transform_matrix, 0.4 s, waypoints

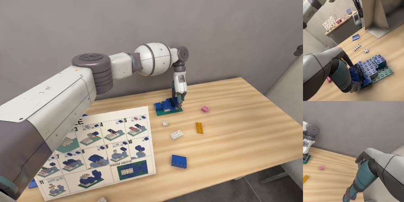R 655 -397 404, 0 0 -100, 100 0 0, 85, tips 21 -14 152, 22 129 153, 9 55 93. L 768 -32 55, 0 1 -100, 91 40 0, 42, tips 21 -16 153, 21 -101 154, 9 -56 79. Base. Head 11 46. Camera 226 15 595, 68 13 -72, 19 -98 0
right matrix: 0.000 1.000 0.001 0.655 1.000 0.000 0.000 -0.397 0.000 0.001 -1.000 0.404; gripper: 0.085; thumb: 0.021 -0.014 0.152; index: 0.022 0.129 0.153; middle: 0.009 0.055 0.093
left matrix: -0.405 0.914 -0.002 0.768 0.914 0.405 0.008 -0.032 0.008 0.001 -1.000 0.055; gripper: 0.042; thumb: 0.021 -0.016 0.153; index: 0.021 -0.101 0.154; middle: 0.009 -0.056 0.079
base: 0.000 0.000 0.000
head: 0.189 0.807

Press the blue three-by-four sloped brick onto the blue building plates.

right middle: 0.009 0.054 0.093
left matrix: -0.405 0.914 -0.002 0.768 0.914 0.405 0.008 -0.032 0.008 0.001 -1.000 0.059; gripper: 0.045; thumb: 0.021 -0.013 0.153; index: 0.021 -0.102 0.154; middle: 0.009 -0.055 0.090
head: 0.186 0.808
